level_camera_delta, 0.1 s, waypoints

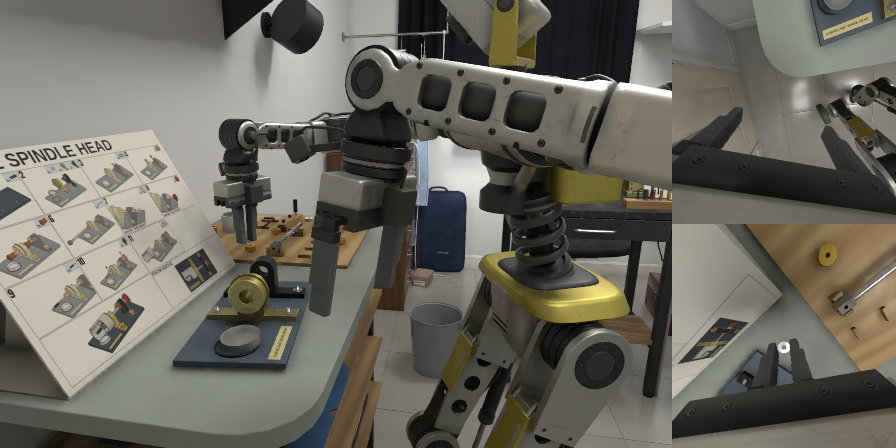R -192 285 973, 0 100 0, 66 0 75, 17. L 17 198 479, -15 99 -2, 58 10 81, 110. Base. Camera 1229, -1 26 97, 100 2 0

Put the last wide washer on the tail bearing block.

R499497468499493500496 L500500500500501500500 B500500500
